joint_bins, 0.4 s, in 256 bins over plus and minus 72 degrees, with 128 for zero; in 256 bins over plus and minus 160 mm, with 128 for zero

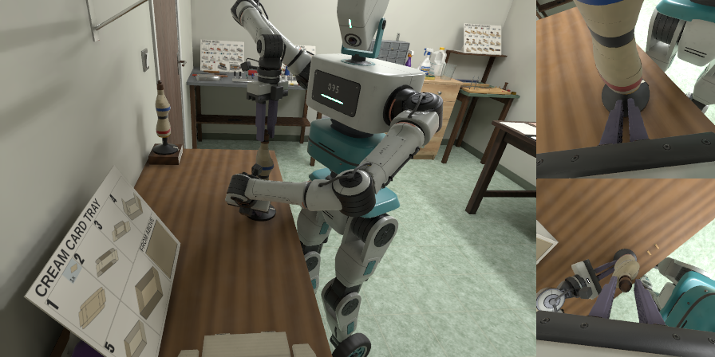R joints 134 27 -111 119 -54 74 153, 325 -78 291, -1 0 -100, -96 -28 1, 35. L joints 65 17 -91 75 -67 70 -89, 357 -49 29, -48 -47 -74, -69 72 0, 10. Torso joints 405. Base. Camera 821 744 667, -47 -74 -48, -86 50 7

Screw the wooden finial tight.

114 131 143 128 119 139 48 70 128 128 128 128 128 128 128 20 128 128 128 128
